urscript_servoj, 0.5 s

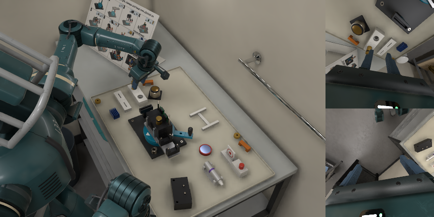R joints 131 48 -103 112 -58 97 -117, 371 -189 1168, 0 0 -100, 0 100 0, 110. L joints 89 101 -91 115 -98 107 -21, 246 527 982, -29 19 -94, -55 -83 0, 36. Torso joints 412. Base. Camera 469 -504 1935, -8 69 -72, 99 12 0
servoj([2.2888, 0.8335, -1.7980, 1.9528, -1.0144, 1.6883, -2.0443]) # right
rq_move(0) # right
servoj([1.5532, 1.7677, -1.5862, 1.9988, -1.7049, 1.8676, -0.3708]) # left
rq_move(172) # left
set_torso([0.412])
set_base([0.000, 0.000, 0.0000])

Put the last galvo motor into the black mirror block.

servoj([2.2880, 0.8330, -1.7986, 1.9532, -1.0154, 1.6876, -2.0440]) # right
servoj([1.4854, 1.8955, -1.6658, 2.0053, -1.9539, 1.7088, -0.8252]) # left
set_base([0.000, 0.000, 0.0001])
